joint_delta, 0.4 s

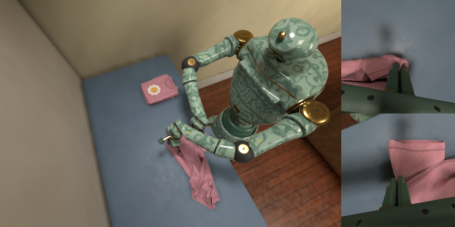R joints 98 2 -109 84 114 -84 112, 463 42 43, 1 0 -100, 10 100 0, 3. L joints 90 8 -95 62 99 -82 -104, 625 27 54, 22 -7 -97, -9 -99 5, 3. Torso joints 271. Base. Camera 711 296 971, -16 -43 -89, -92 39 -2

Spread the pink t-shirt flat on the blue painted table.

R540537510574525479499502 L520487508481489498531501 B500500500
